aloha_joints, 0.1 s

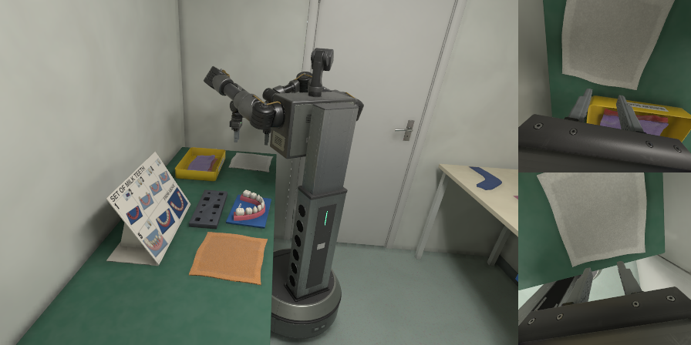R joints 104 -6 -108 98 -69 11 135, 445 30 951, 0 0 -100, 85 -53 0, 45. L joints 110 20 -125 98 -60 15 43, 545 191 951, 0 0 -100, -84 54 0, 45. Torso joints 743. Base. Camera -1158 869 1588, 81 -40 -43, -42 -90 6
[1.926, 0.351, -2.185, 1.708, -1.048, 0.268, 0.758, 0.41, 1.816, -0.099, -1.881, 1.708, -1.211, 0.199, 2.361, 0.41, 0.743, 0.000, 0.000, 0.000]

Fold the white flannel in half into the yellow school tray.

[1.926, 0.357, -2.186, 1.713, -1.047, 0.265, 0.757, 0.41, 1.817, -0.105, -1.880, 1.704, -1.212, 0.200, 2.363, 0.41, 0.743, 0.000, 0.000, -0.024]
